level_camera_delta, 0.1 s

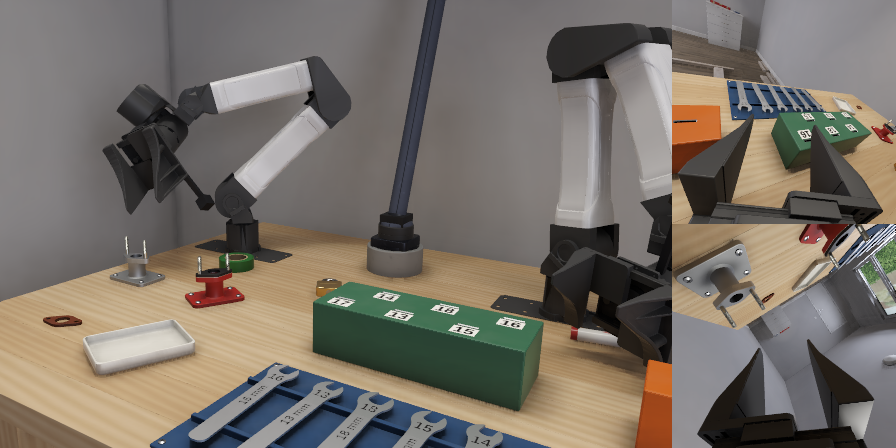R -307 190 929, -13 37 -92, 88 -38 -28, 58. L 270 204 575, -84 15 -52, -54 -14 83, 75. Camera 319, 0 23 97, 100 -2 0

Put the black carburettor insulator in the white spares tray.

R527500482511498501500
